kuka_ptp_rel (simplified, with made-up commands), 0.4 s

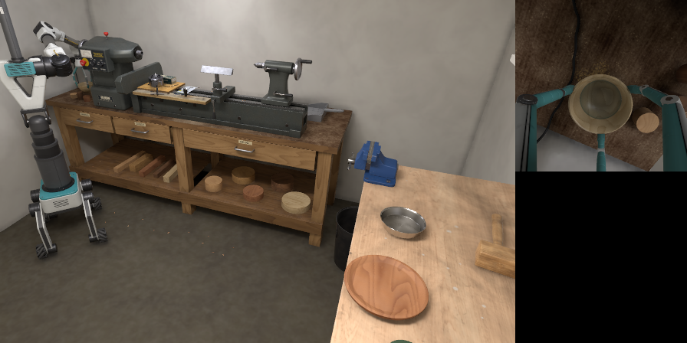R joints 122 -13 136 79 53 60 3, 702 -306 61, 0 0 -100, -66 75 0, 110, tips 0 -62 199, 53 31 200, -52 30 200. Torso joints 263. Base. Camera -2343 -327 903, 77 -38 -51, -44 -90 1

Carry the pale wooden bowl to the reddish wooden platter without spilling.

PTP_REL {A1 5.08, A2 -0.25, A3 -1.81, A4 -1.48, A5 -3.54, A6 6.10, A7 1.91}
GRIP(95.2)
SET_torso({t1 1.2})
